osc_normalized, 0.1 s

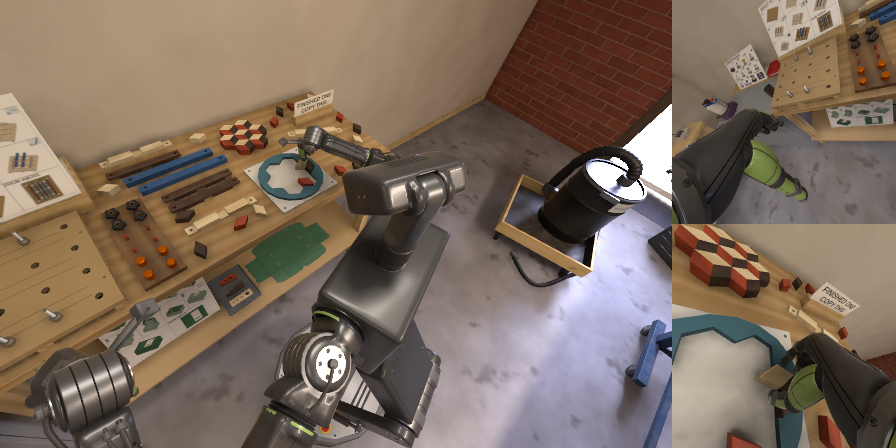R 523 -455 48, 0 -2 -100, 69 -73 1, 29, tips 15 16 124, 16 77 125, 7 44 74, -10 41 65, -21 40 58. L 332 428 284, 1 1 -100, -97 -26 -1, 96, tips 15 12 123, 21 -106 124, 4 -106 125, -13 -107 122, -28 -104 102. Base. Camera 11 356 889, 22 -58 -79, -85 -51 14

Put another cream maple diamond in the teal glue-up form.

[-0.010, -0.026, 0.033, -0.001, 0.000, -0.025, 0.40, 0.000, 0.000, 0.000, 0.000, 0.000, 0.000, 0.000, 0.000, 0.000, 0.000, 0.000, 0.000, -0.002, -0.007, 0.005, 0.000, 0.000, 0.000, 0.000, 0.000, 0.000, -1.00, 0.000, 0.000, 0.000, 0.000, 0.000, 0.000, 0.000, 0.000, 0.000, 0.000, 0.000, 0.000, 0.000, 0.000, 0.000, 0.000, 0.000, 0.000]
